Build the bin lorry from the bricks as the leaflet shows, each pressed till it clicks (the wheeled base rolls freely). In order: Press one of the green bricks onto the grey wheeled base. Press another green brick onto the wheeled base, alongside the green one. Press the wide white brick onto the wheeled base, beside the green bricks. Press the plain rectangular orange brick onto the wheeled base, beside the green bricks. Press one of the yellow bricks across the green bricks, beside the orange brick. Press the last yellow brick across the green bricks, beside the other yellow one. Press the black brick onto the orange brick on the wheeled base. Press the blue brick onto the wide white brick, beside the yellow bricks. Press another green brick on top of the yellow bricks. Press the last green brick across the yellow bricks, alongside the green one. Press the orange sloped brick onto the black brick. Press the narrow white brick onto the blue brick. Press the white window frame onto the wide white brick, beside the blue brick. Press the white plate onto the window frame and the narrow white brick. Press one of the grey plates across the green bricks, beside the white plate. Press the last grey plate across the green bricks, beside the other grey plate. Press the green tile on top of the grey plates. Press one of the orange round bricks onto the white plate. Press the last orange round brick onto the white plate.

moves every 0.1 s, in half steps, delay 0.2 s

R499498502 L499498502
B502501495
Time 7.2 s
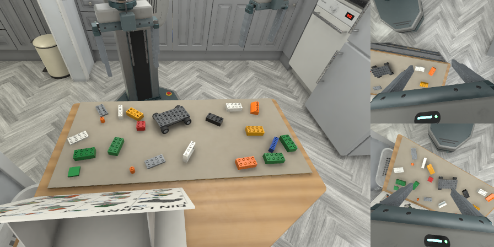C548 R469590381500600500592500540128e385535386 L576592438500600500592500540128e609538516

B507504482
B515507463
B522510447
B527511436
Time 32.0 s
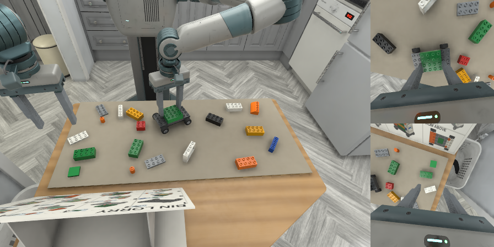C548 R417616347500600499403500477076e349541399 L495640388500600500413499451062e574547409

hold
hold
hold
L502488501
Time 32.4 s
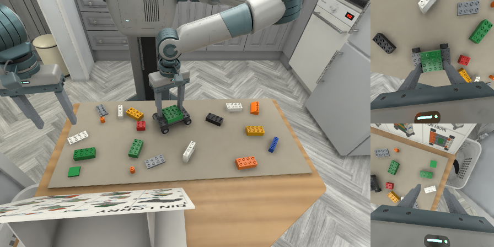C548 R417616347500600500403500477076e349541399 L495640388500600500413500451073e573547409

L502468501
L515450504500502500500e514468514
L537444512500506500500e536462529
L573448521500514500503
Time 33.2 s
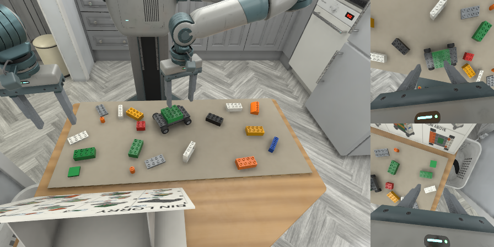C548 R417616347501600500403500477076e349541399 L508630391500600500409500458076e583540416

L672506546500530500500
L667518546501530498500
L659528543501530498500e589538638
L639540539501526498500
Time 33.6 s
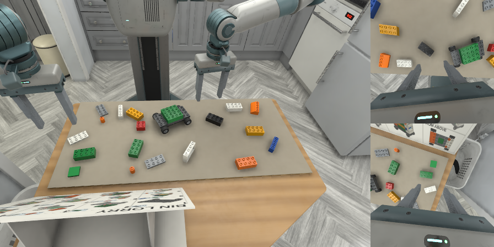C548 R417616347500600499403500477076e349541399 L535629398499600499403499474076e605543438

L612546530501520498500
L579550524501514498500
L548546514
L525534508500504497500
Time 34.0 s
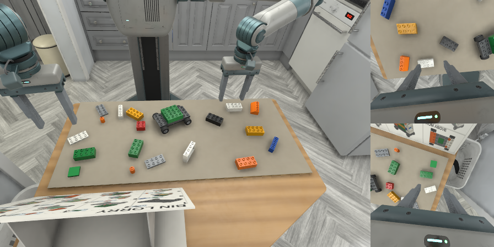C548 R417615347500600499403500477076e349541399 L558636404499600500401499488076e618550460

hold
L502506501
hold
hold
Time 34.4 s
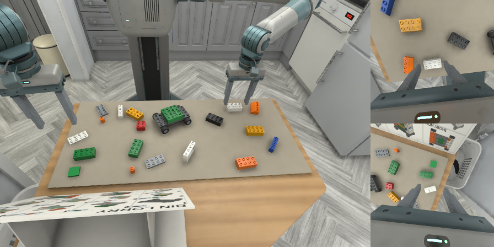C548 R417616347500600500403500477076e349541399 L562641405500600500400500491076e620553464

hold
hold
hold
L496498502
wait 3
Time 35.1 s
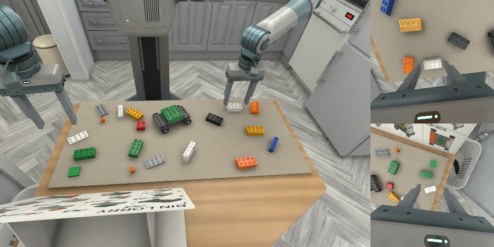C548 R417616347500600499403500477076e349541399 L562641405500600500400500490076e620553464

hold
L499506502
L500516503500502500500
L500530503
L500538503
L499530502
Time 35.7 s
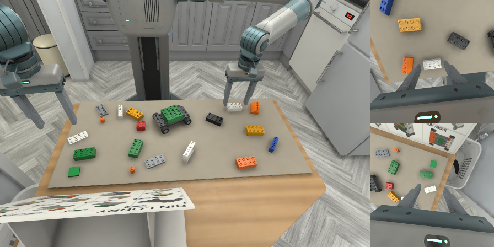C548 R417616347500600499403500477076e349541399 L562642405500600500400500491076e620554463

L499516502500500500460
L499504502499500502460
L499498502500500500460
L500498503500500500490
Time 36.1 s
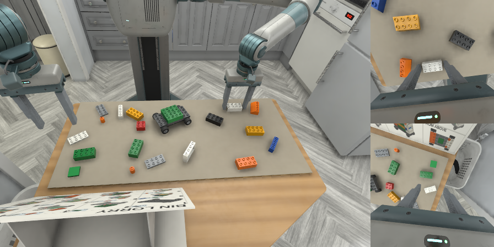C548 R417616347500600500403500477076e349541399 L562648405500600501400500491068e620556462

L499496502500500500490
L494476501500502500490
L486452499500508500500e495476491
L459422490498524499500
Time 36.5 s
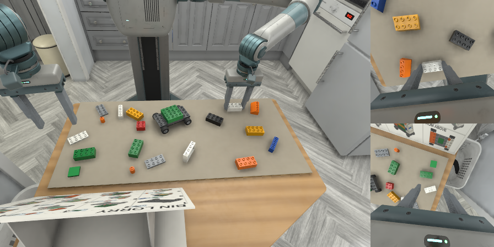C548 R417616347500600499403500477076e349541399 L562648405500600501400500491062e620556463

L429408483500542500500
L397412475500562500500
L376426468500574500500e437446391
L361448464500582500500
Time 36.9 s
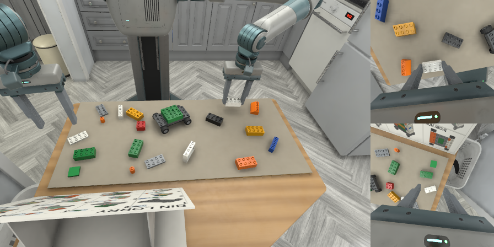C548 R417615347500600499403500477076e349541399 L557638404500600500400500502062e618551460

L357464463500586500500
L356480464502586501500
L357494466500584503500e400486382
L372508467500576503500e404496396
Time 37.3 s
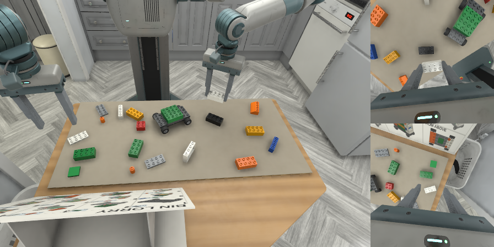C548 R417616347500600500403500477076e349541399 L536628398501600500410501544062e607543441

L389520474499566502500e416506413
L420534481499548502500e432518434
L445544488499532502500
L471546494499518502500
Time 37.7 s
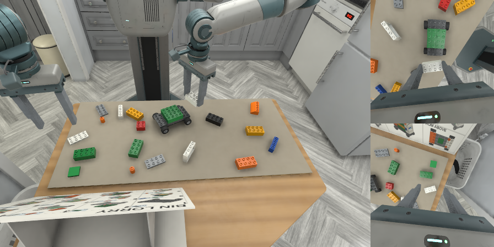C548 R417616347500600500403500477076e349541399 L515629393501600501438500579062e591541423

L488540498
L499526502
L502514501
hold
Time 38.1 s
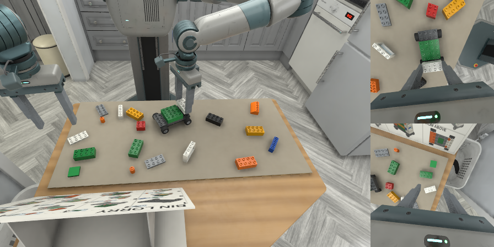C548 R417616347500600500403500477076e349541399 L508636391500600501451500587062e585545417

hold
hold
hold
hold
hold
